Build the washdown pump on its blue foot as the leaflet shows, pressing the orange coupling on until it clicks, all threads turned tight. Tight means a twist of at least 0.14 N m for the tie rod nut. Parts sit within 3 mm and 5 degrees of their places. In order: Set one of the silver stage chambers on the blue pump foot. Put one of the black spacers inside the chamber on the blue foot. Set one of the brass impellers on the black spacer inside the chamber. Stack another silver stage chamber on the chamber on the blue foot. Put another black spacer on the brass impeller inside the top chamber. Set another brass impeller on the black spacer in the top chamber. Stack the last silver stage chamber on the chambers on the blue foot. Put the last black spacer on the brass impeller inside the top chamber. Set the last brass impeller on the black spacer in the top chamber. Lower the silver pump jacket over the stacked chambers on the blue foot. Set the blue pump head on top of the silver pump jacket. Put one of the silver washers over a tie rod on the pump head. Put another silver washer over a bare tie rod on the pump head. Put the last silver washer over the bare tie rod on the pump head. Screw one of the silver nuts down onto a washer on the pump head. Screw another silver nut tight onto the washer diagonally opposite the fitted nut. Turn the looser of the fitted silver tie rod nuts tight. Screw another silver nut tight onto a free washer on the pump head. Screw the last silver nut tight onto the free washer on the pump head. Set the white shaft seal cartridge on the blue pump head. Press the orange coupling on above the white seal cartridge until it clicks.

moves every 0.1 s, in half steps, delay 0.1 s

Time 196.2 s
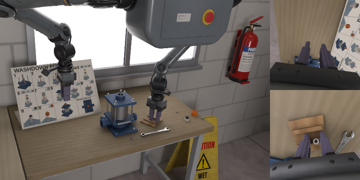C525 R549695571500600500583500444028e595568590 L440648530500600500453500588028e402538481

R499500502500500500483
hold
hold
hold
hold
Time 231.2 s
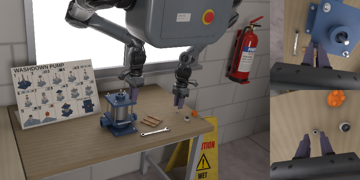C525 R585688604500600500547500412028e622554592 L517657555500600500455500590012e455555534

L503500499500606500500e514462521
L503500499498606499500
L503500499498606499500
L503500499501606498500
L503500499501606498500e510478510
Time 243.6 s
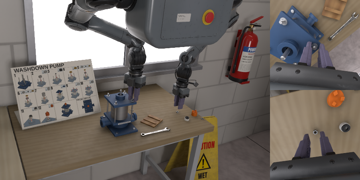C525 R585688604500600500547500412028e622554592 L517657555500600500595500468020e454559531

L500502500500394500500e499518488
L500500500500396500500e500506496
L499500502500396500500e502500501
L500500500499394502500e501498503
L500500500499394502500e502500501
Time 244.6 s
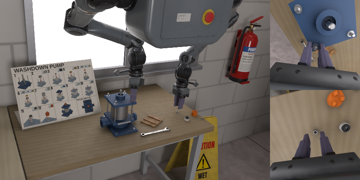C525 R585688604500600500547500412028e622554592 L517657555500600500488500599020e454561530

L500500500500394500500e499498502
L500500500500394500500e500500500
L500498500500394500500e502498501
L500500500500394500500e500500500
L500500500500394500500e500502500
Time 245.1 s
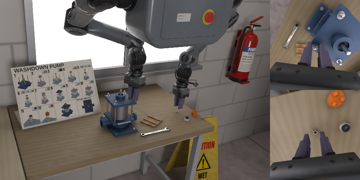C525 R585688604500600500547500412028e622554592 L517657555500600500414500552020e453561530

L500500500500418500500
L500500500500462500500
hold
hold
L500500500500500500488
hold
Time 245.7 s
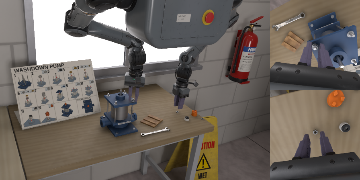C525 R585688604500600500547500412028e622554592 L517657555500600500400500507020e453563529

hold
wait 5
L500500500500500500495
hold
hold
L500500500500544500500
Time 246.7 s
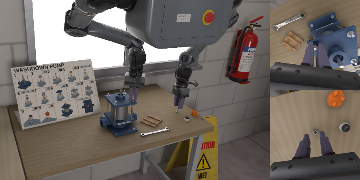C525 R585688604500600500547500412028e622554592 L517657555500600500400500507012e453563529

L500500500500590500500e504470518
L500500500500606500500
L502500501500608500500
L502500501500608500500e512462524
L502500501500602500500
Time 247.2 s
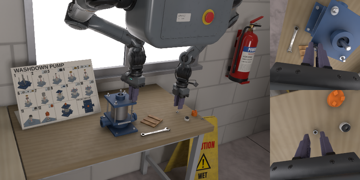C525 R585689604500600500547500412028e622554592 L517657555500600500448500585012e455554535

L500500500500576500500
L500500500500550500500
L501500498500538500500
L503500499500534500500
L503500499500534500500e509482509
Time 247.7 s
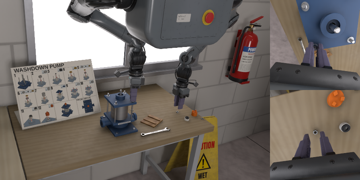C525 R585688604500600500547500412028e622554592 L517657555500600500497500600012e457549537

L503500499500536500500
L501500498500536500500
L501500498500534500500
L501500498500534500500
L501500498500536500500
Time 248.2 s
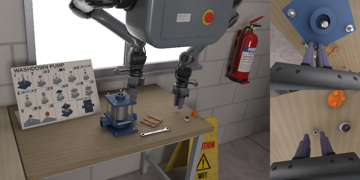C525 R585688604500600500547500412028e622554592 L517657555500600500531500595012e459545539

L501500498500536500500
L501500498500540500500
L501500498500566500500e509492505
L501500498500586500500e504496502
L501500498500574500500e496502498
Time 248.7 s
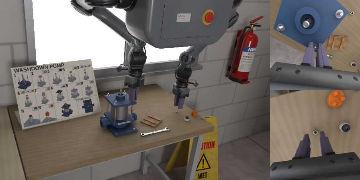C525 R585688604500600500547500412028e622554592 L517657555500600500576500565012e460542540

L501500498500550500500
L501500498500538500500
L501500498500534500500e500502500
L501500498500534500500e496512495
L501500498500540500500
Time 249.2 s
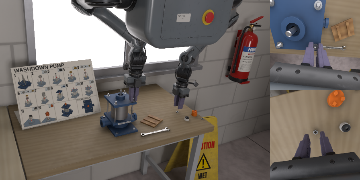C525 R585688604500600500547500412028e622554592 L517657555500600500595500530012e460543540

L501500498500566500500e500500500
L501500498500592500500e498504499
L501500498500604500500e500502500
L501500498500608500500e500500500
L501500498500608500500e502498501
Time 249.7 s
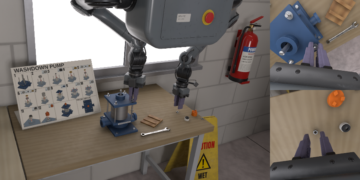C525 R585688604500600500547500412028e622554592 L517657555500600500586500449012e460543540

L501500498500602500500e504494502
L501500498500576500500e500500500
L501500498500550500500e495504497
L501500498500538500500
L501500498500534500500
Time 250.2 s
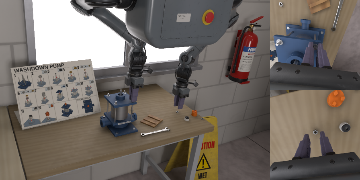C525 R585688604500600500547500412028e622554592 L517657555500600500537500407012e460542540

L501500498500534500500e500502500
L500500500500540500500e497512496
L500500500500566500500e499508497
L500500500500588500500e502498501
L500500500500574500500e502500501
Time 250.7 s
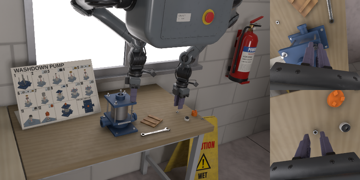C525 R585688604500600500547500412028e622554592 L517657555500600500483500402012e460543540

L500500500500550500500e496504498
L500500500500538500500
L500500500500534500500
L500500500500534500500
L500500500500534500500
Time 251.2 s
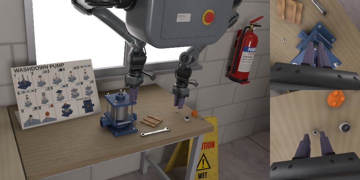C525 R585688604500600500547500412028e622554592 L517657555500600500446500416012e461541541

L500500500500520500500
L500500500500506500500
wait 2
L500500500500500500510
L500500500500500500509
hold
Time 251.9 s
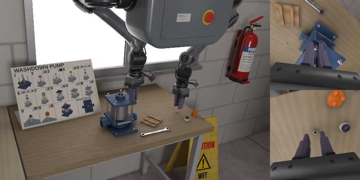C525 R585688604500600500547500412028e622554592 L517657555500600500438500422012e461540541

hold
hold
hold
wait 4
R500504500500508500500 L500482500
R500510500500518500500 L496462498
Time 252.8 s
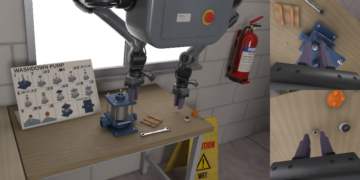C525 R586689604500600500545500411028e622554592 L517656555500600500438500421021e461539542

R500514500500528500500 L481442490
R500516500500532500500 L465434481500494500529
R501514498500530500500 L460448481500466500500
R500512500502524501500 L464470483500436500500
R503514499500518500500 L468486483499420502500
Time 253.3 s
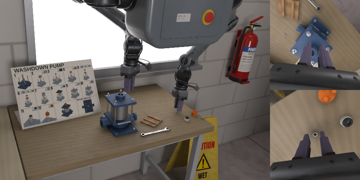C525 R586693604500600500520500402028e622558590 L509642551500600501460501408021e449531539

R500518500500512500500 L466492482497412501500
R500520500500506500500 L464494483500408500500
R498516499500502500482 L458496480500408500500
R500508500 L456498476500408500500
L452500475500408500500
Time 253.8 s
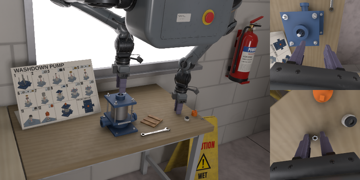C525 R586697604500600500514500401028e620562589 L498640545500600500543500410050e436536530

L450502475500408500500
L448502474500408500500
L448502474500408500500
R500500500500500500497 L447502472500410500500
L447502472500410500500
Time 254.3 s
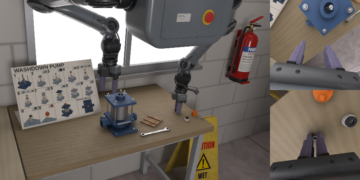C525 R586697604500600500514500401012e620562589 L484641538500600500597500475050e421540516

L448502474500408500500
L448502474497408501500e461504445
L448502474499408502500e463498446
L449502473500408500500e466498441
L449504473500410500500
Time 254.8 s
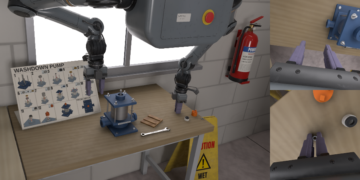C525 R586697604500600500514500401012e620562589 L470641531500600500581500559050e410541500

L450502475500410500500
L453502477500408500500
L459504478500408500500
L463504480500410500500
L467504485500410500500e490498463
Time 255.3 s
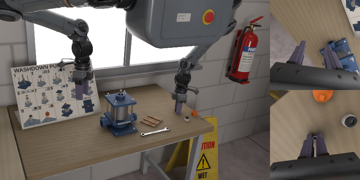C525 R586697604500600500514500401012e620562589 L457642525500600500507500600050e404542483

L467506485499412502500e490496468
L460512481500430500500
L454520475500454500500
L463524480500478500500
L481526490500494500500
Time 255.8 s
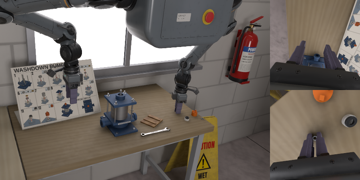C525 R586697604500600500514500401012e620562589 L447646519500600500453500588050e402542472

L493518496
hold
hold
hold
R490486497
R479472493500498500500
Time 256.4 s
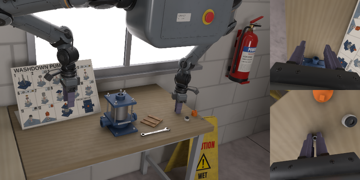C525 R586696604500600500514500401012e620561589 L446648519500600500453500588050e402543472

R464464487500482500500
R455464483500462500500e485476519
R451466481500438500500e476474524
R455468483500418500500e469474524
R450468480500410500500e473480517
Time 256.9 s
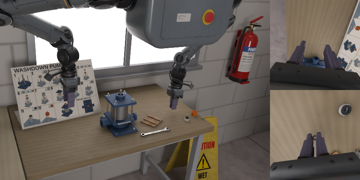C525 R574687600500600500549500413012e616554594 L446648519500600500453500588050e402543472

R440464477500408500500e472484514
R433458473500408500500
R431456472500408500500e459484517
R426454472500408500500e453486516
R427456470498408499500
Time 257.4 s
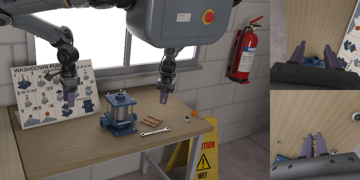C525 R557676593500600500598500482012e606550598 L446648519500600500453500588050e402543472

R426454472500408500500
R426454472500410500500e440482511
R426454472500410500500e440486506
R426456472500408500500e428474507
R426456472500408500500
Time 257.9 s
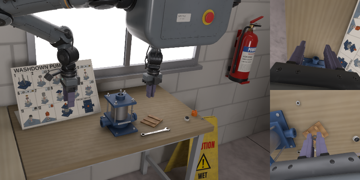C525 R537663585500600500577500564012e588543601 L446648519500600500453500588050e402543472

R426454472500408500500
R427454470500408500500
R427454470500408500500
R426456472500410500500e430470487
R428456473500410500500e436476484
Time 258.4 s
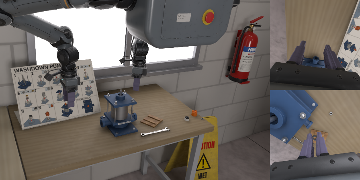C525 R517651577499600500499500600012e567533600 L446648519500600500453500588050e402543472

R428456473500408500500
R431456472500408500500
R438466476500408500500
R448476479500410500500
R455484483500412500500
